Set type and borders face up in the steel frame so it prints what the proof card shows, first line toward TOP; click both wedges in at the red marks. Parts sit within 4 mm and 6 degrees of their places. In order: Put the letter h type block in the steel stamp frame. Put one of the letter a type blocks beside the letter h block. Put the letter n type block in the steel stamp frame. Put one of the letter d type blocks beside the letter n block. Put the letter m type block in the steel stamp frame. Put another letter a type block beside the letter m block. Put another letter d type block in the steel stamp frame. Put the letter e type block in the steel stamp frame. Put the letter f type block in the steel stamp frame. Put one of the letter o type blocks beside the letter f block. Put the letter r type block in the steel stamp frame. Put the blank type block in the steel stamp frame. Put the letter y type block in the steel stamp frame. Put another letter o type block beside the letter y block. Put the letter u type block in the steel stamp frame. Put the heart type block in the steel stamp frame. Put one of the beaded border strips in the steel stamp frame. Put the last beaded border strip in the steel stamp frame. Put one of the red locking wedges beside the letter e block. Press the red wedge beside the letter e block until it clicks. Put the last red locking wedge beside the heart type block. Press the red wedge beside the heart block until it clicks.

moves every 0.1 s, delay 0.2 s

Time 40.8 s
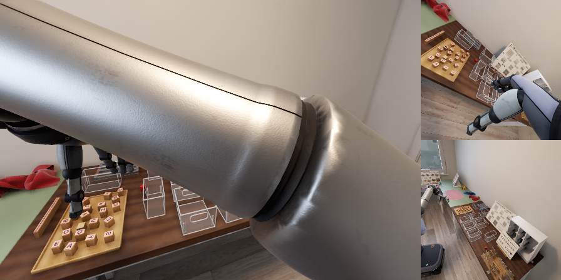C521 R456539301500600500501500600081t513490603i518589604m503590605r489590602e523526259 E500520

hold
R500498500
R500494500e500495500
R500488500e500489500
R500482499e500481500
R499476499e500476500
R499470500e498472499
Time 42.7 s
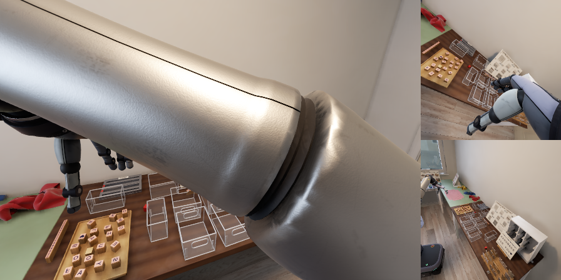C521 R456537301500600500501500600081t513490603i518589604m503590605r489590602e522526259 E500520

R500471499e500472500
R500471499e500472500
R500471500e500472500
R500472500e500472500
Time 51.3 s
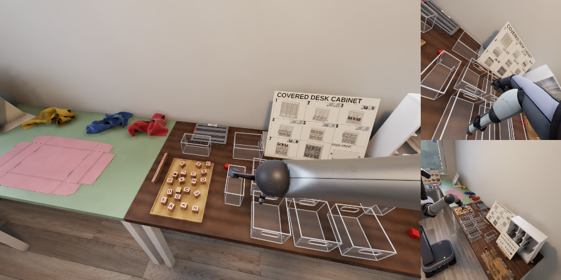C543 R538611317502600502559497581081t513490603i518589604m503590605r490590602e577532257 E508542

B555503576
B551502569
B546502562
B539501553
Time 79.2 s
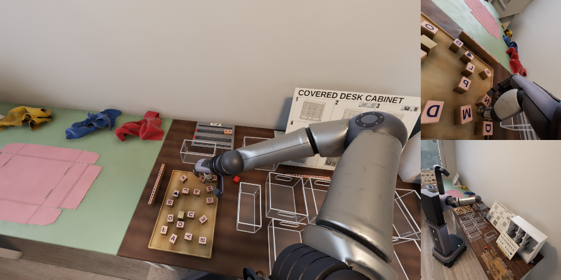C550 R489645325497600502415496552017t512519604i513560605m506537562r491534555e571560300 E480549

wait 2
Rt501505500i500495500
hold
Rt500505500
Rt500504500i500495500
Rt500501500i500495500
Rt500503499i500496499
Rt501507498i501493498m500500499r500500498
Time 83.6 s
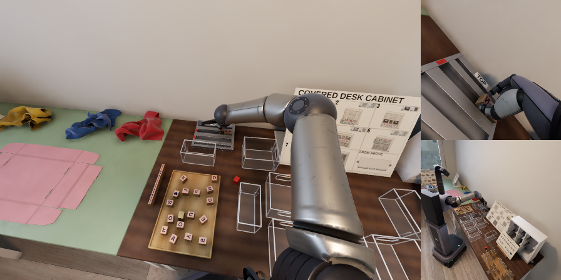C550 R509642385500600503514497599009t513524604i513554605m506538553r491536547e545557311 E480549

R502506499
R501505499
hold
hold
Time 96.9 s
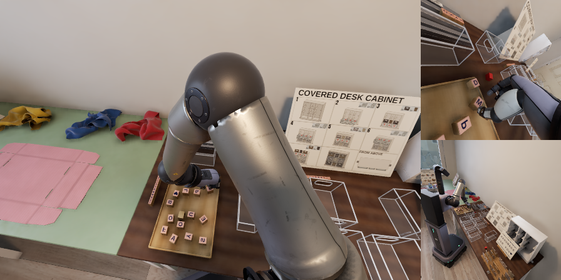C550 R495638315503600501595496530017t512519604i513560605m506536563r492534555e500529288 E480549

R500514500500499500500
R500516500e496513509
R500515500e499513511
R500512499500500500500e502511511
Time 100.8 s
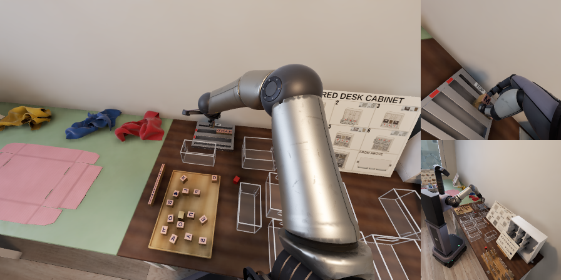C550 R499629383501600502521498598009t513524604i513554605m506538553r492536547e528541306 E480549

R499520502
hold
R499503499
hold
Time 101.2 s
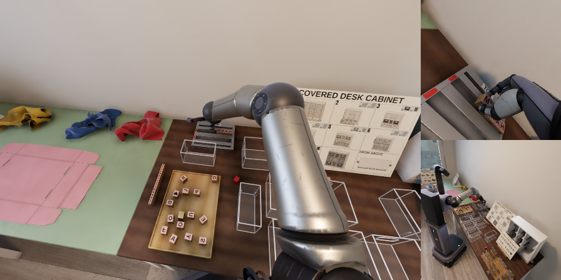C550 R499640387501600503515497599009t513524604i513554605m506538553r492536547e527551310 E480549

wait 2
R500500499
R501502498
R503503498
R504504497
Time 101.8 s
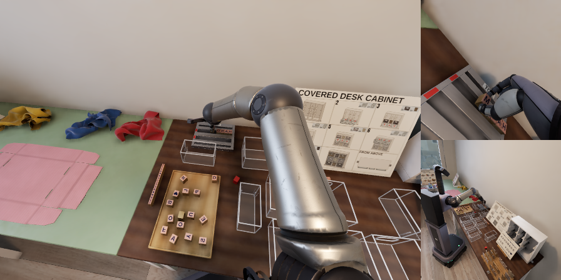C550 R499641387501600504515496599009t513524604i513554605m506538553r492536547e527552310 E480549

R505505498
R505505498
R504506498499500500500
R502506499
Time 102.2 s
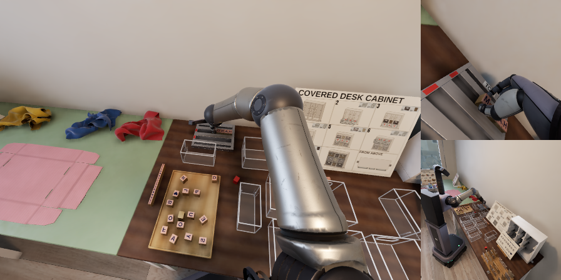C550 R500642387501600504515496599009t513524604i513554605m506538553r492536547e527552311 E480549

R501506499
hold
hold
hold
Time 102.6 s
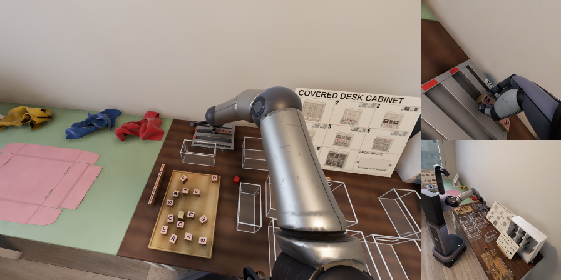C550 R501644386501600502515497599009t513524604i513554605m506538553r492536547e527554311 E480549

hold
Re510504501
Re518509503
Re526513503
Re528516503
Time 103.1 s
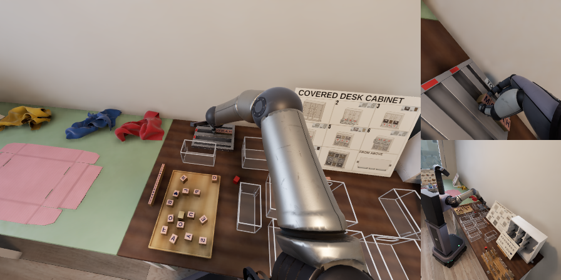C550 R502645386501600502515497599009t513524604i513554605m506538553r492536547e528554311 E480549

Re528520503
Re527522502
R500499499501500500500t500506498i501494498e523520501
Rt500501500i500499500
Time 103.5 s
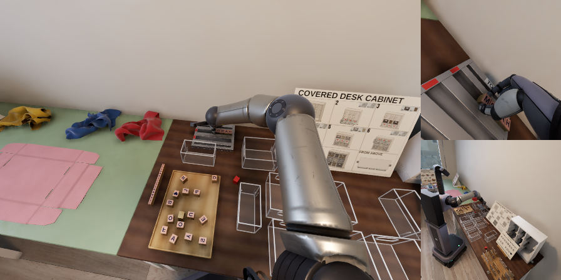C550 R501645386501600502515498599009t513524604i513554605m506538553r492536547e536559312 E480549

R500498499t500499500i500501500
Rt500497500i500502500
R499494499t500496500i500503500
R499485499i500503500
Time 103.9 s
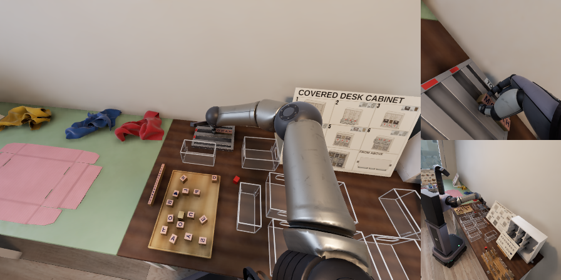C550 R501644386501600503515497599011t513523604i512556605m506538553r492536547e541563312 E480549

R499471498m500500501r500499501
R498455494501500499500t500498500i500502500m500499505r500499504
R495445484500501499500m500498506r500498505
R490447467500502498500m500499506r500498505
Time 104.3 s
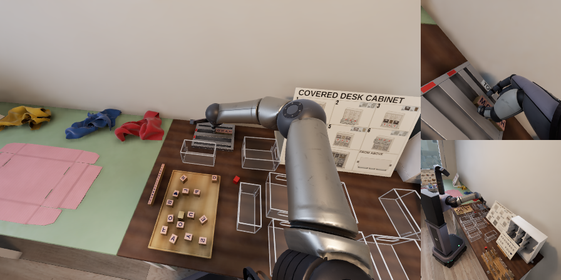C550 R501639386501600503514497599016t513520604i512559605m506538553r492535547e542562312 E480549

R485458449499503497500m499500505r500499505
R479475432499504497500r500500504
R477488422499505496500m500500502e502476490
R475496416499506496500m500500502e495480493
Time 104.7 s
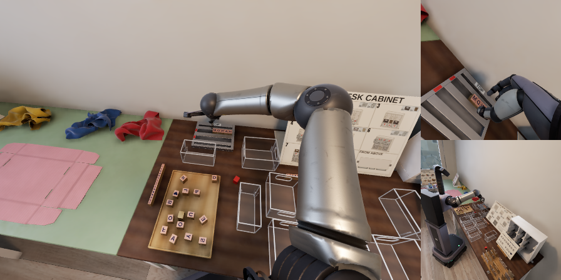C550 R498624376503600503516496599017t513519604i513560605m505536560r492533553e547551308 E480549

R475499414499506495500
R474500414499506495500
R474500413499506495500
R474500414498506495500
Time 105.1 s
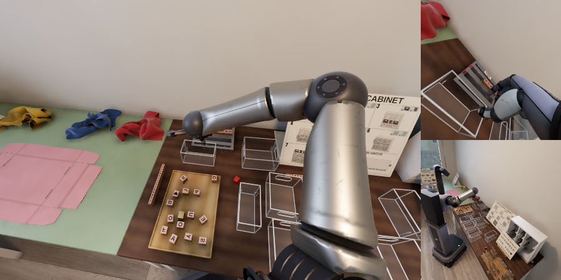C550 R490623350507600502522496597017t513519604i513560605m505536562r492534555e546544305 E480549

R474500413498506495500
R474501413498506495500
R474501413498506495500
R474501413498506495500
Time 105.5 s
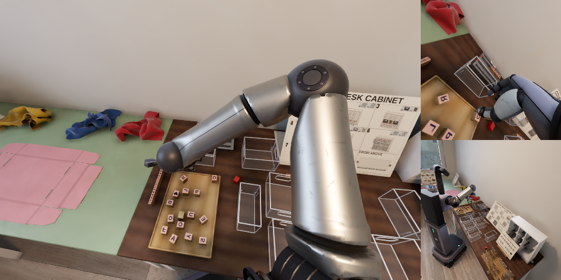C550 R482622324512599501528496596017t513519604i513560605m505536562r492534555e535538305 E480549

R474501414497506495500
R475501416497506496500
R477504422497505496500
R481511435498505496500e446516484
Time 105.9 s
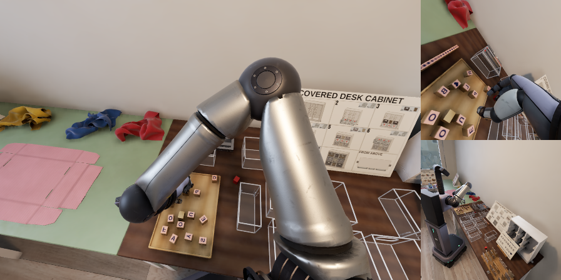C550 R475623297517599498534496594017t513519604i513560605m505536562r492534555e517536302 E480549

R486521452
R492534472498502498500
R496540486498501499500e474533500
R498538495e482530503
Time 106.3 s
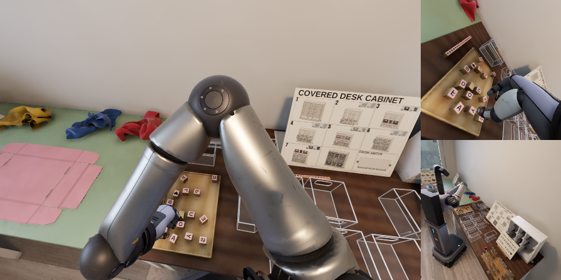C550 R469626278521598496538495592017t513519604i513560605m505536562r492534555e499540297 E480549

R499528498499500499500e488523503
hold
R500507499
hold
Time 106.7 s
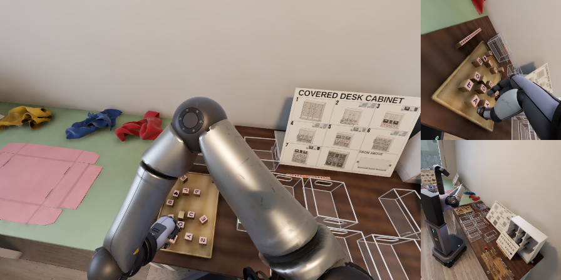C550 R468637275522597494539496592017t513519604i513560605m505536562r492534555e492549297 E480549

hold
hold
R500499500
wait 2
R500499501
hold
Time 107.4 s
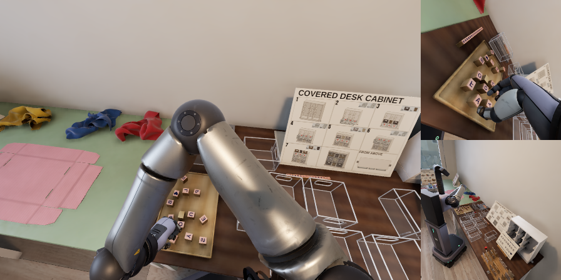C550 R468638276522597494539497592017t513519604i513560605m505536562r492534555e491550297 E480549

hold
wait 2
R501504500
R502509500
R502514500
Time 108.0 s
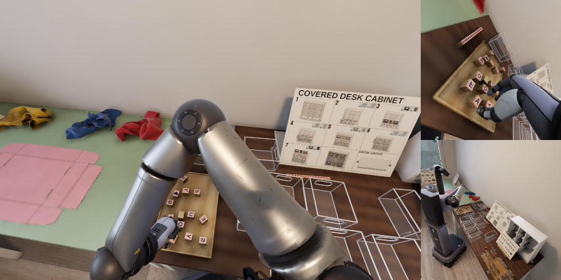C550 R468638276522597494539497592017t513519604i513560605m505536562r492534555e491550297 E480549

R501516500
R500515500
R500512500
R500507500
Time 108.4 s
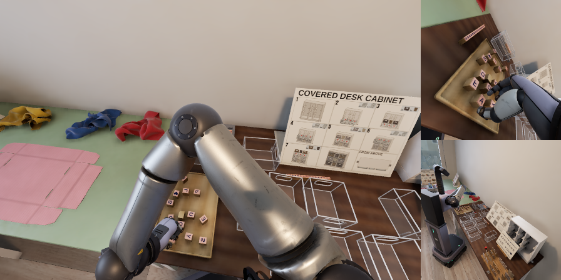C550 R469643276522597494538496592017t513519604i513560605m505536562r492534555e490552297 E480549

hold
hold
hold
hold
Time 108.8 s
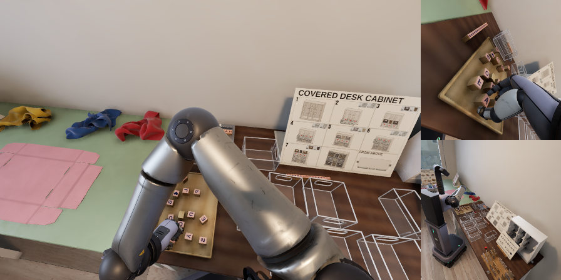C550 R469645276522597494539497592017t513519604i513560605m505536562r492534555e489554297 E480549

hold
hold
R500501499
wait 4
R500499500t500504500i500495500
hold
Rt500504500
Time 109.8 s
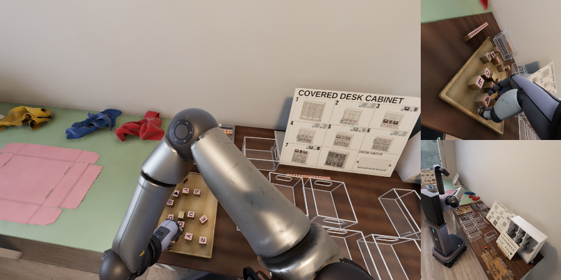C550 R469645276522597494539497592017t513519604i513560605m505536562r492534555e489555297 E480549

Rt500504500i500495500
Ri500495500
Rt500499500i500498500
Rt500503499i501496499m500501499
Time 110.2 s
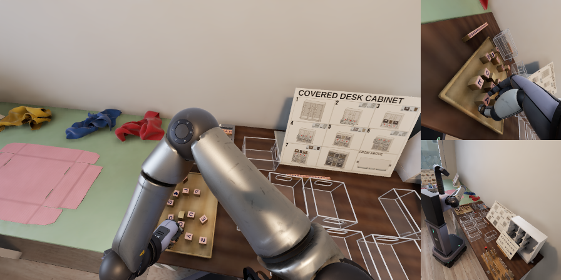C550 R469645276522597494539497592010t513523604i513555606m505536562r492534555e489554297 E480549

Rt501508498i502492497m500500498r500500498
Rt501512497i502490497m500500497
Rm500500497r500500497
R500494499t501512497i501490497m500500497
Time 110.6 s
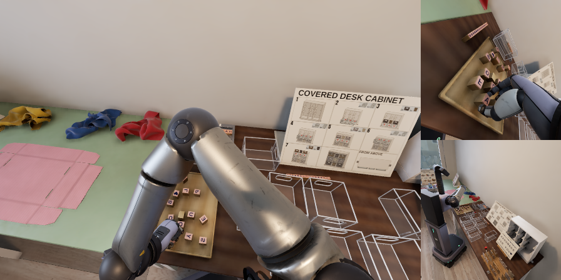C550 R469645276522597494539497592010t513523604i513553605m505537561r492534554e489554297 E480549

R500484499m500500497r500500498
R500469500r500500498
R500453500m500500497r500500498
R500442501
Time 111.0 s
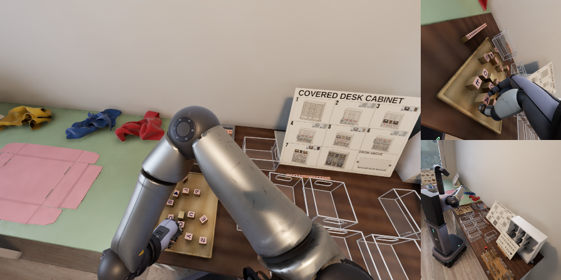C550 R469643276522597494539497592009t513524604i513553605m505537558r492534552e489554297 E480549

R501438503m500500497r500501498
R503447511
R506464525500499500500
R510480543500497500500m500501499r500501498
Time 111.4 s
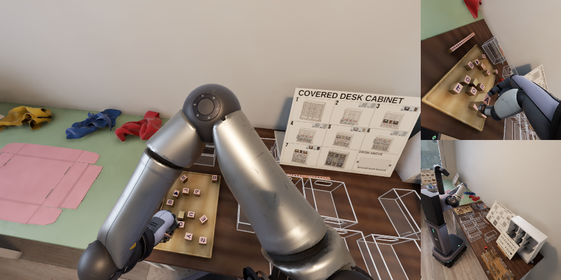C550 R469625277522597494539497592009t513524604i513553605m505537555r492534549e496544297 E480549

R514491561500496500500
R517496574501495500500
R519499581501495500500
R520500584501494500500
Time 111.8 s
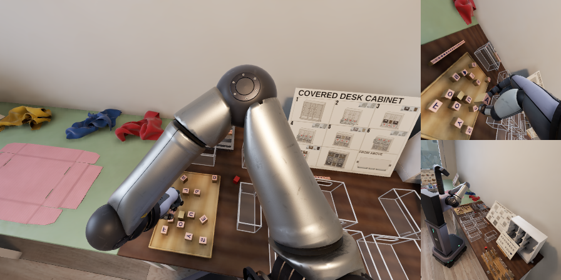C550 R472618290522597495536497593009t513524604i513553605m505537553r492535547e509538300 E480549

R520500585501494500500
R520499585501494500500
R520499585501494500500e536512507
R520499585501494499500e530514507
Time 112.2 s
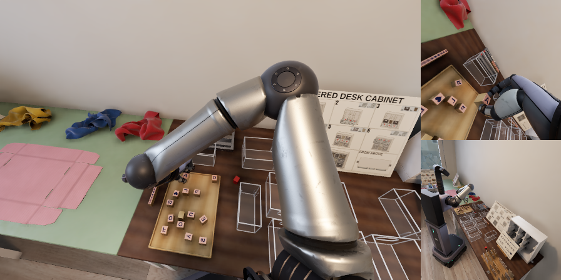C550 R478618317522597496530497595009t513524604i513553605m505537553r492535547e525539305 E480549

R520499585501494499500
R519499585501494500500
R519499585501494500500
R519499585501494500500
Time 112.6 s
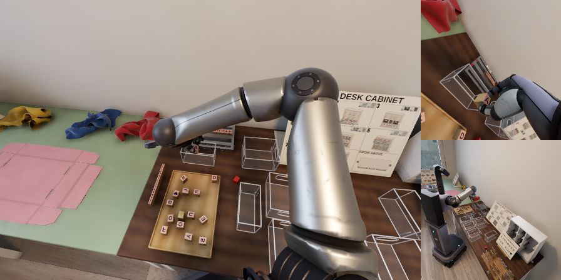C550 R485618343523597497524497597009t513524604i513553605m505537553r492535547e535543307 E480549

R520500584501494500500
R518501578501494500500
R515505568502495500500
R511514551502496500500
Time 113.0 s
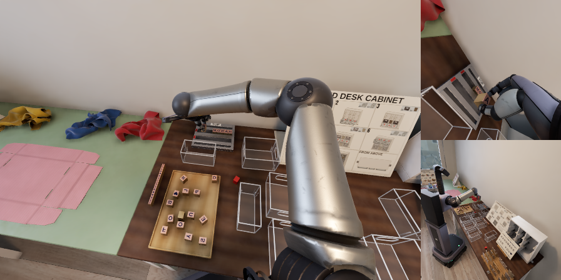C550 R491618370523597498518498598009t513524604i513553605m505537553r492535547e537548309 E480549

R506528533
R502541517
R499550507
R499548501
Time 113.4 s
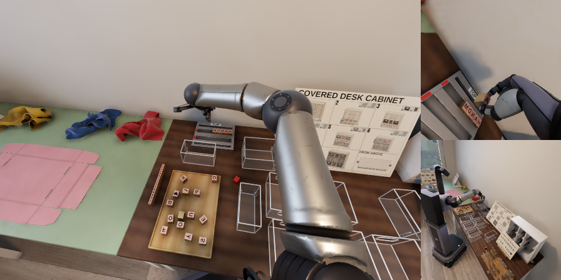C550 R495624386523597499515497599009t513524604i513553605m505537553r492535547e533556312 E480549

R499539499
R498525499t502511497i501490497r500501500
R499513499
hold
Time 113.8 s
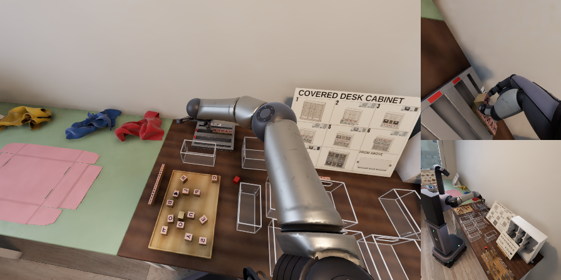C550 R495638388523597500514497599009t513524604i513553605m505537553r492535547e530564313 E480549

hold
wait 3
R499498498
R499497498
hold
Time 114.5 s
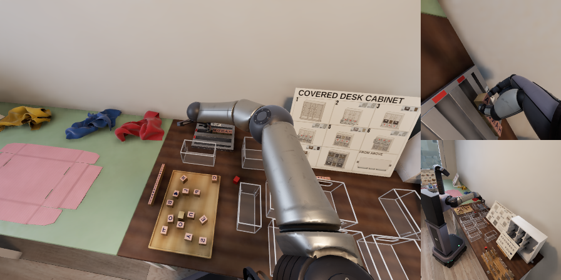C550 R495641388523597500514496599009t514524604i513553605m505537553r492536547e529566314 E480549

hold
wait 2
R500500498500499500500
R502501498500498500500
R504503497
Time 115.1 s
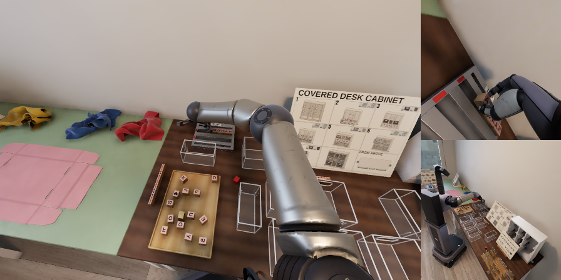C550 R495640388523597500514496599009t514524604i513553605m505537553r492536547e529566313 E480549

R505504498
R504505498500499501500
R503505498
R503505498
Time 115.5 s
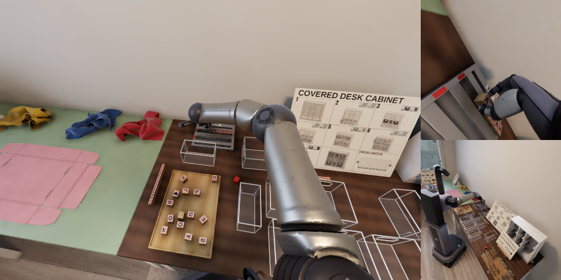C550 R496642387523597501513496599009t514524604i513553605m505537553r492536547e530566314 E480549

R503505498
R502505498
hold
hold
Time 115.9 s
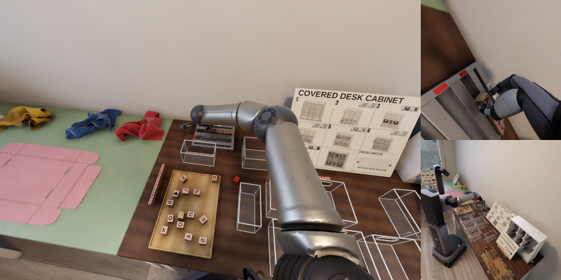C550 R497644387522598501512497599009t514524604i513553605m505537553r492536547e531567314 E480549

R499500499
Rt500511497
hold
hold
Re496497500
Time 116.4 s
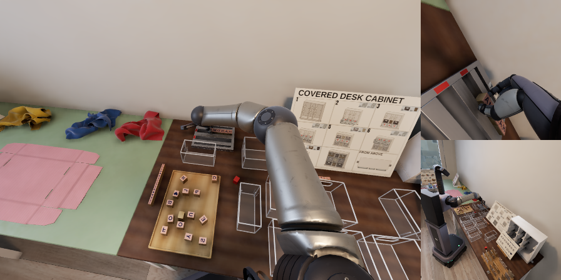C550 R497645387522597501512497599009t514524604i513554605m505537553r492536547e531567314 E480549

Re491491499
Re483485498
Re478482497
Re475481495
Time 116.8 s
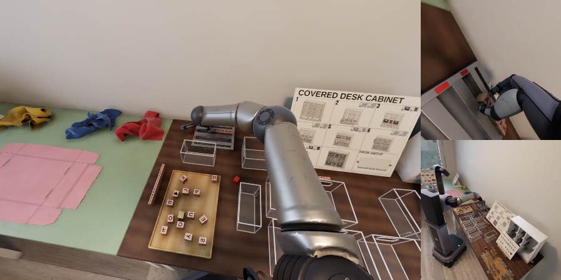C550 R497644387522598501512497599009t513524604i513554605m505537553r492536547e530566314 E480549

Re472482494
Re472485493
Rt501508498i502490497e473488493
R500498499t500503499i500496499
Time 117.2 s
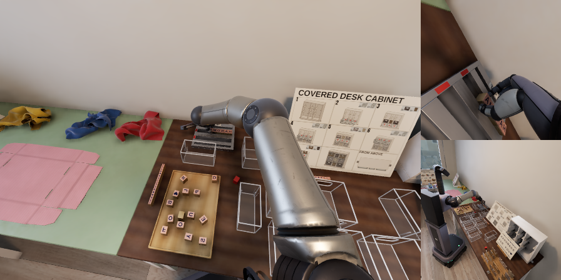C550 R497645387522598501512497599009t513524604i513554605m505537553r492536547e523561312 E480549

Rt500499500i500501500
R500497499t500498500i500502500
R499496499t500497500i500503500
R499489499t500496500i500503500
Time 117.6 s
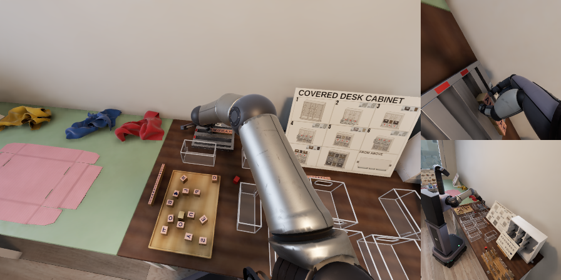C550 R498644387522598501512497599010t513523604i513555605m505537553r492536547e517558311 E480549

R499480499i500503500
R500463495i500503500m500499504r500499504e505473494
R500449490m500500505e508460488
R501445475m500500505r500499504
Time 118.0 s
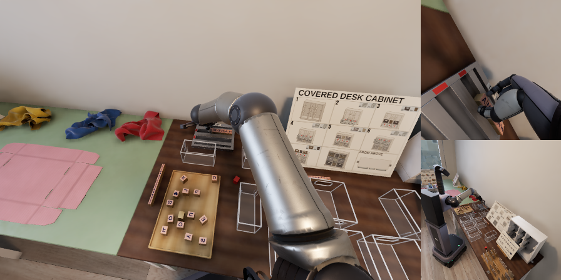C550 R497642387522598501512497599015t513520604i513558605m505537553r492536547e517556310 E480549

R502451457500500501500m500500505r500499504
R503467438500498502500m500500502r500499504
R504481424500494502500m500500502
R504492415500483502500m500500502
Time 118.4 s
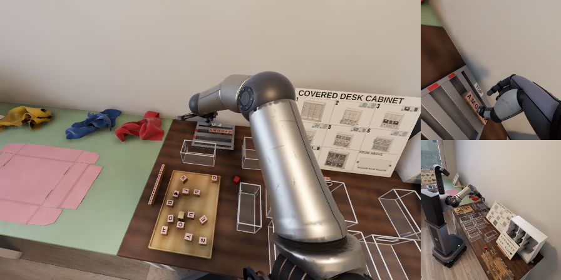C550 R497627381522598501512496599017t513519604i513560605m505537559r492535552e519541305 E480549

R506498411499471502500r500500501
R507500409498457502500e550465467
R506502409497447503500m500500501e579481475
R504501419496440504500e593497481
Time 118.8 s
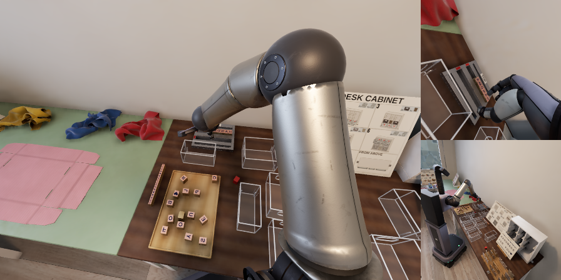C550 R499622358519598506497495600017t513519604i513561605m505537561r492534555e523524293 E480549

R501501433496437504500
R500500454496436503500
R499500473496436503500
R500501487496436502500
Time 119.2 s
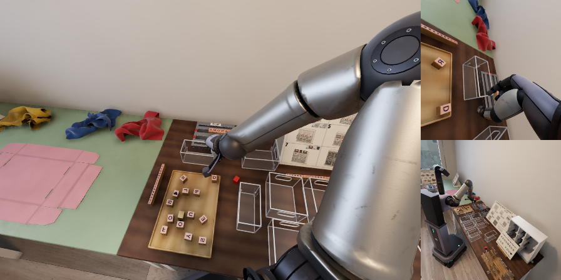C550 R500622332511599512442497581017t513519604i513561605m505537562r492534555e548519286 E480549

R501501496496436501500
R503501499496436500500e511526520
R503500500496436499500
R502500501496436499500
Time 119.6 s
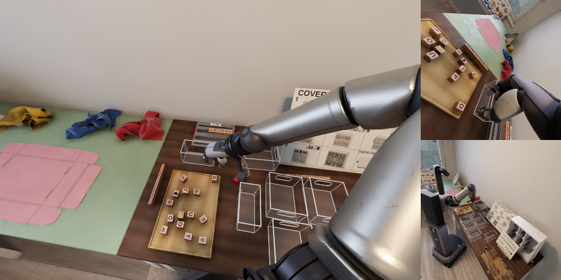C550 R499622325499599511403496525017t513519604i513561605m505537562r492534555e562526285 E480549

R501500500496437498500
R500500500496437498500
R500500500496437497500e460517530
R499499500497438497500
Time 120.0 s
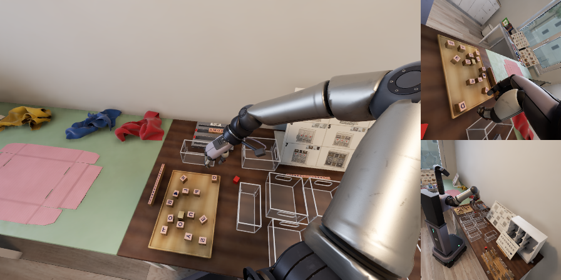C550 R500622326494600505410497456017t513519604i513561605m505537562r492534555e561534293 E480549

R499500499498441497500
R498505499498449498500
R499513499499460498500
R499526499499475498500
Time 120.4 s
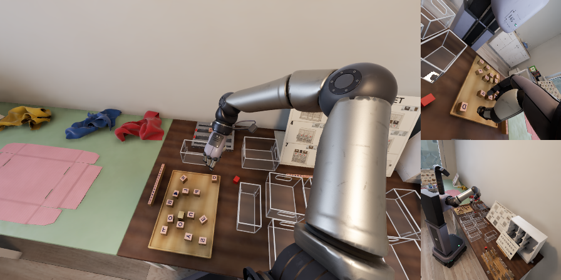C550 R500622326496600499458497409017t513519604i513561605m505537562r492534555e548539302 E480549

R499538499500487498500
R499540498
R499533499500498499500
R500521499
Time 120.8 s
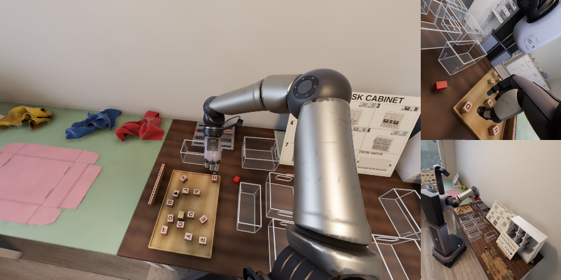C550 R500629326499600496492496400017t513519604i513561605m505537562r492534555e539544307 E480549

hold
hold
hold
hold
